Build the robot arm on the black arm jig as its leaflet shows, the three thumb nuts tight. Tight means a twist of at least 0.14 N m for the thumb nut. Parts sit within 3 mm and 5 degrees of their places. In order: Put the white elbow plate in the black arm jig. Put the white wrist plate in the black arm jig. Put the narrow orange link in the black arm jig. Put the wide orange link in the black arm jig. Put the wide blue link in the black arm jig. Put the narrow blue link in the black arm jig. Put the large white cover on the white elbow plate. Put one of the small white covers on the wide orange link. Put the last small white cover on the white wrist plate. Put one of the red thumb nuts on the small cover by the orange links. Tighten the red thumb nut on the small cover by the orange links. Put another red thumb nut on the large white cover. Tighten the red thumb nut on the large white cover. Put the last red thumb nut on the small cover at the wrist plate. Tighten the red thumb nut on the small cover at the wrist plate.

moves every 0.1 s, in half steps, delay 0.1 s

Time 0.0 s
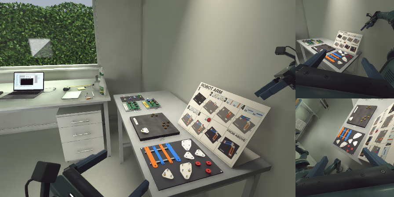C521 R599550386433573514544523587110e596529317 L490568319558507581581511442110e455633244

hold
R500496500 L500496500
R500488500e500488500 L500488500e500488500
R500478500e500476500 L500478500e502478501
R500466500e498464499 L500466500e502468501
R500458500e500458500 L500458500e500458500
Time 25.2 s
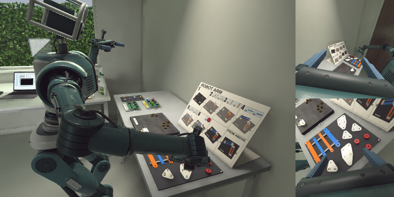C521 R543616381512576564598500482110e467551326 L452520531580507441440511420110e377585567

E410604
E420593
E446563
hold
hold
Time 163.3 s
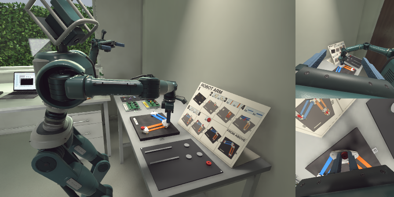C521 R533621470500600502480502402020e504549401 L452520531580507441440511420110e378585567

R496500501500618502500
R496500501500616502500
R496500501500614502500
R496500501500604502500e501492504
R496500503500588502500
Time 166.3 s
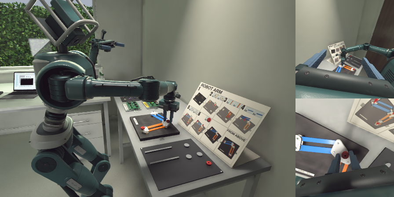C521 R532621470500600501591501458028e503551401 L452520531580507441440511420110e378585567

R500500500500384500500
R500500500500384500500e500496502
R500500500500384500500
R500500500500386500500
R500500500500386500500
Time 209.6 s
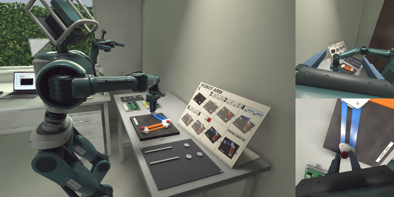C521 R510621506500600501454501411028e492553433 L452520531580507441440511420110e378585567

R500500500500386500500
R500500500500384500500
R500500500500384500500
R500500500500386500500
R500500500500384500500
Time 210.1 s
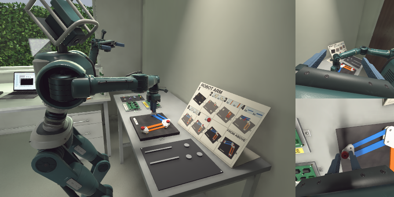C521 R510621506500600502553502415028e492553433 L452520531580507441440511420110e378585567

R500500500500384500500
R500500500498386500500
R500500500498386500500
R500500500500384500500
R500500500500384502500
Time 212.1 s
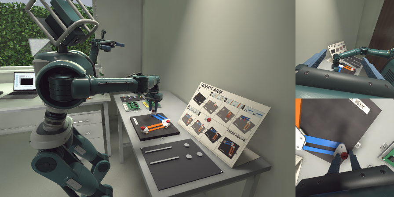C521 R510621505499600502409498542028e492555432 L452520531580507441440511420110e378585567

hold
hold
hold
R500500500500508500500
R500500500500544500500
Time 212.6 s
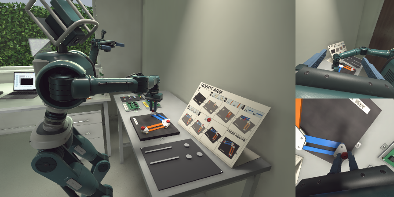C521 R511621505499600502409498542020e492555432 L452520531580507441440511420110e378585567

R500500500500586500500
R500500500500608500500
R498500500500614500500
R498500498498616500500
R498500498498616500500
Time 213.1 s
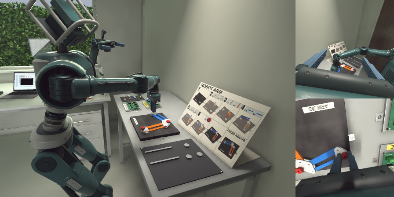C521 R511621506500600502469498595020e492554432 L452520531580507441440511420110e378585567

R498500498500614500500
R498500498500614500500
R498500498500616502500
R498500498500616502500
R498500498500616502500
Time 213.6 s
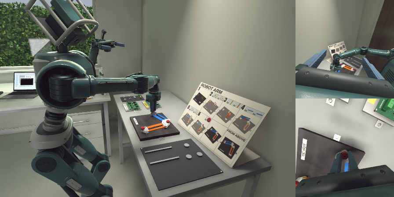C521 R511621506500600502567498575020e492554432 L452520531580507441440511420110e378585567

R496500499498614502500
R496500499498616502500
R496500499498616500500
R496500499500616500500
R496502499500614502500
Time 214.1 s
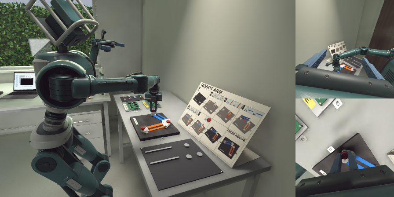C521 R511621506500600502600500490020e492554433 L452520531580507441440511420110e378585567

R496502499500614502500
R494502501500616502500
R494502501500616502500
R496502501500614502500
R496502501500614502500
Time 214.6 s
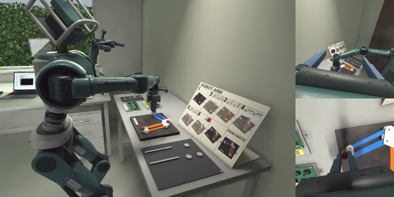C521 R511621505500600501532501405020e492554433 L452520531580507441440511420110e378585567

R496502501500616502500
R496502501502616500500
R496502501502614500500
R496502503500614500500
R496502503500614502500e497492507
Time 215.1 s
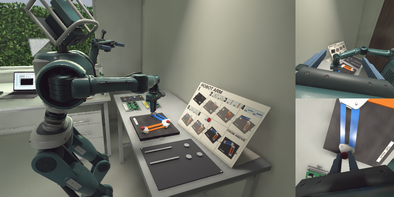C521 R511621505500600502442501418020e492554432 L452520531580507441440511420110e378585567

R498502502502612502500
R498500500502602500500
R498500500500564500500
R498500500500526500500
hold
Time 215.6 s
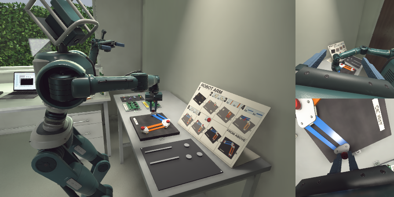C521 R511622505500600501400500493020e492552433 L452520531580507441440511420110e378585567

hold
R498500500500498502514
R498500500500498502508
hold
hold
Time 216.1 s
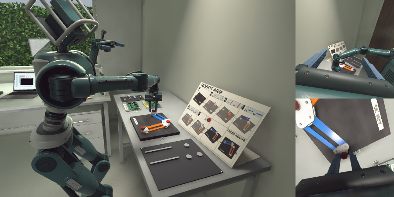C521 R510622505499600501400499494028e492552433 L452520531580507441440511420110e378585567

R502500500500494500500
R500500500500456500500
R500500500500414500500
R500500500500392500500
R502500500500388500500
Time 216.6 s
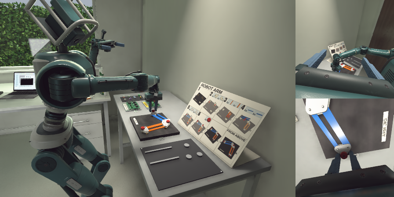C521 R510622505499600502407500464028e492552433 L452520531580507441440511420110e378585567

R500500500500386500500
R500500500500384500500
R500500500500384500500
R502500500500384500500
R500500500500386500500
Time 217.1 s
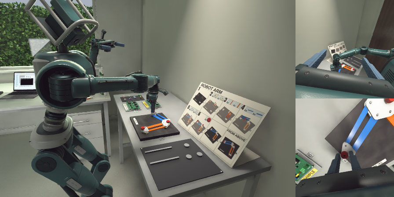C521 R510622505499600502483501401028e492553433 L452520531580507441440511420110e378585567

R500500500500386500500
R500500500500386500500
R500500500500384500500
R500500500500384500500
R500500500500384500500
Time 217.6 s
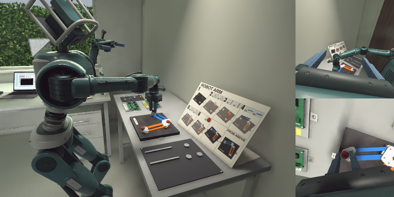C521 R510622505499600502583501444028e492554433 L452520531580507441440511420110e378585567

R500502500500384500500
R500502500500386500500
R500500500500386500500
R500500500500386500500
R500500500500384500500
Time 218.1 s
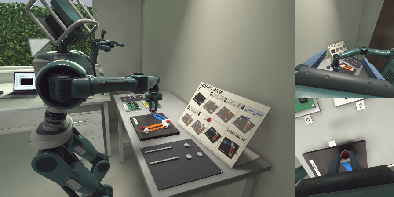C521 R510622505500600502590499544028e492554432 L452520531580507441440511420110e378585567

R500500500498386500500
R500500500498384500500
R498500500500384502500
R500500500500386502500
R500500500500386500500
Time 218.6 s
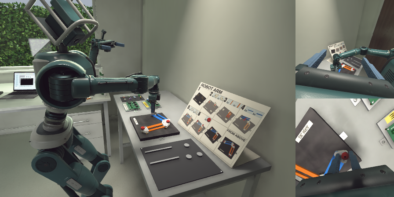C521 R510622505499600502508498600028e492554432 L452520531580507441440511420110e378585567

R500500500500384500500
R500500500500384500500
R500500500500390500500
R500500500500400500500
R500500500500434500500
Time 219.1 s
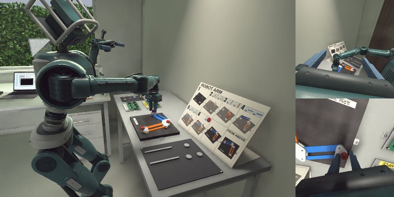C521 R510622505499600502419498559028e492555432 L452520531580507441440511420110e378585567

hold
hold
R500500500498500500472
hold
R500500500500500500500
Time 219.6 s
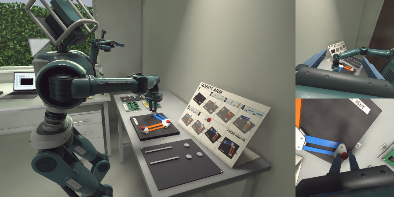C521 R510622505499600502409499542023e492555432 L452520531580507441440511420110e378585567

hold
R500500500500508500500
R500500500500546500500
R500500500500586500500
R500500500500608500500
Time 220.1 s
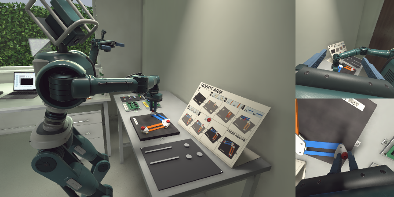C521 R510622505499600502420499560020e492555432 L452520531580507441440511420110e378585567

R500500500500612500500
R500500500500614500500
R500500500500616500500
R498500498500616500500
R498502498500616500500
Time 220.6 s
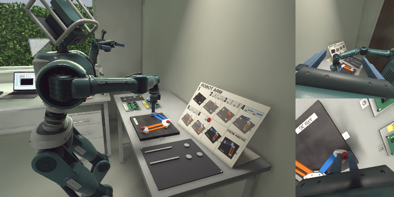C521 R511622506499600502500498600020e492554433 L452520531580507441440511420110e378585567

R498502498500616500500
R498502498498616502500
R498502498498616502500
R497500496500616502500
R495500497500614500500
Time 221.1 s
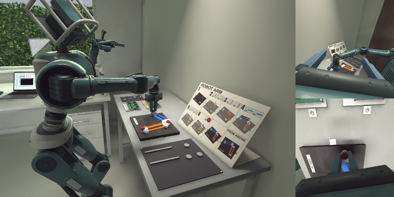C521 R511622506500600502591499541020e492554433 L452520531580507441440511420110e378585567

R495500497498614500500
R496502499498614502500
R496502499500616502500
R496502499500614502500
R494502499500614502500
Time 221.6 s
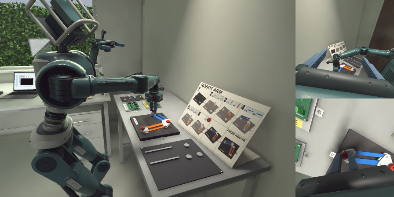C521 R511622505501600502581501442020e492554432 L452520531580507441440511420110e378585567

R494502499500616502500
R496500501500614502500
R496500501500614502500
R494502501500616502500
R496502501500614502500
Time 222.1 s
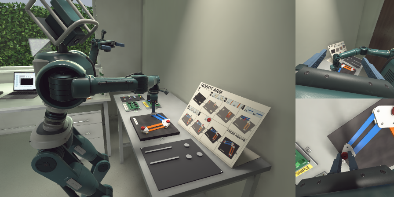C521 R511622505500600501491501400020e492554433 L452520531580507441440511420110e378585567

R496502501502614502500
R496502503502616500500e500490502
R496500503500614500500
R496500503500612502500
R496500503502602502500
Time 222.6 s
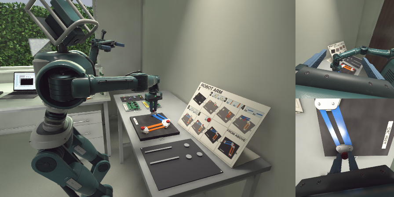C521 R511622505500600501410500457020e492552433 L452520531580507441440511420110e378585567

R498500502502564500500
hold
R498500502500504502500
hold
hold
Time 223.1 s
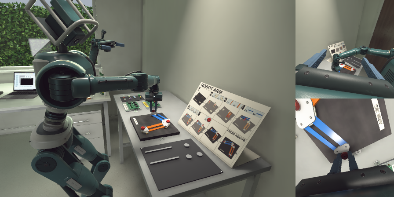C521 R511622505499600501400499495020e492552433 L452520531580507441440511420110e378585567

R498500500502500500515
R498500500502500500508
hold
R500500500
R500500500500492500500
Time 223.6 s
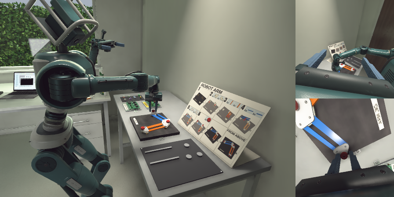C521 R510622505499600502400500495028e492552433 L452520531580507441440511420110e378585567

R500500500500454500500
R500500500498414500500
R500500500498392500500
R500500500500388500500
R502500500500386500500
